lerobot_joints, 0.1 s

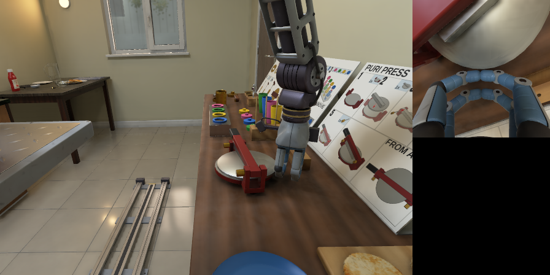R joints -35 62 90 0 28 -28, 702 348 16, 0 0 -100, 45 89 0, 0, tips 19 -7 131, 18 5 131, -18 6 131, -18 -6 131. Torso joints 535. Base. Camera 508 -172 331, -2 93 -37, 100 1 -3
{"j1.pos": -35.0, "j2.pos": 62.0, "j3.pos": 89.8, "j4.pos": 0.3, "j5.pos": 28.3, "j6.pos": -28.4, "grip.pos": 0, "thumb_x.pos": 18.5, "thumb_y.pos": -7.0, "thumb_z.pos": 130.7, "index_x.pos": 18.4, "index_y.pos": 5.3, "index_z.pos": 131.0, "middle_x.pos": -18.4, "middle_y.pos": 6.2, "middle_z.pos": 131.2, "ring_x.pos": -18.4, "ring_y.pos": -6.0, "ring_z.pos": 131.1, "t1.pos": 535.1, "forward.pos": 0.0, "left.pos": 0.0, "turn_left.pos": 0.0}

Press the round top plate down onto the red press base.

{"j1.pos": -35.5, "j2.pos": 61.8, "j3.pos": 90.3, "j4.pos": 0.3, "j5.pos": 28.1, "j6.pos": -27.8, "grip.pos": 0, "thumb_x.pos": 18.5, "thumb_y.pos": -4.9, "thumb_z.pos": 129.8, "index_x.pos": 18.4, "index_y.pos": 1.7, "index_z.pos": 129.0, "middle_x.pos": -18.4, "middle_y.pos": 2.3, "middle_z.pos": 129.0, "ring_x.pos": -18.4, "ring_y.pos": -2.1, "ring_z.pos": 128.9, "t1.pos": 535.1, "forward.pos": 0.0, "left.pos": 0.0, "turn_left.pos": 0.0}
